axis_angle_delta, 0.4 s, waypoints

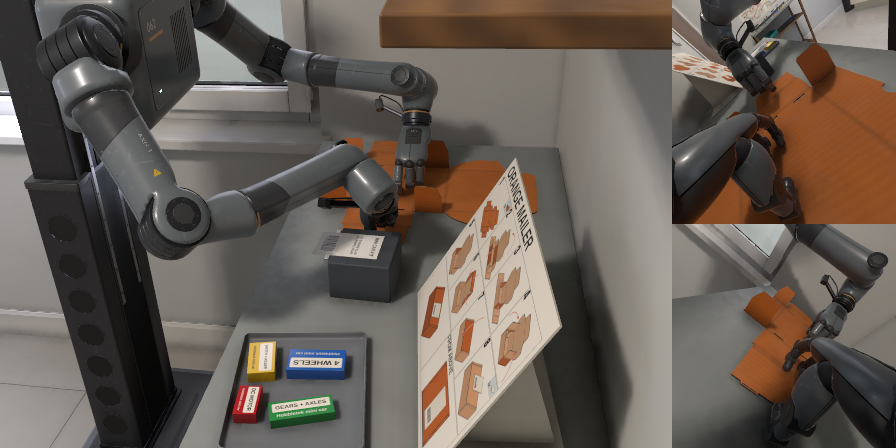R 482 25 4, 1 15 -99, 1 99 15, 29, tips 18 15 108, 27 76 109, 6 44 75, -13 40 67. L 521 235 3, 1 4 -100, 1 100 4, 27, tips 17 -16 107, 27 -76 109, 6 -44 75, -13 -40 66. Base. Camera 673 -1240 778, -18 85 -50, 98 18 -5

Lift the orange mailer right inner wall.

right position: 0.1 0.7 1.2; rotation: 1.00 0.05 0.05 10.0; gripper: 2.6; thumb: 0.0 0.2 -0.1; index: 0.0 0.0 0.1; middle: 0.0 0.0 0.0; ring: 0.0 0.0 0.0
left position: -0.1 0.3 -1.2; rotation: 0.98 0.20 -0.02 0.9; gripper: 3.2; thumb: 0.0 -0.1 0.0; index: 0.0 -0.9 0.5; middle: 0.0 0.0 0.0; ring: 0.0 0.0 0.0
base: 0.0 0.0 0.0
